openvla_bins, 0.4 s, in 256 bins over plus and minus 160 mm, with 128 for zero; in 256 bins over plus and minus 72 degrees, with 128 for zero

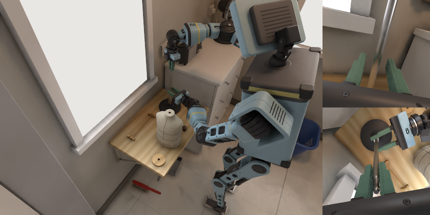R 66 -253 1334, 0 69 72, 52 62 -59, 12. L 67 -122 1469, -69 -52 50, 72 -49 48, 36. Base. Camera 1865, 0 -69 -72

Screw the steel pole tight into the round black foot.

128 128 128 128 128 128 62 144 140 112 129 127 125 91 128 128 128
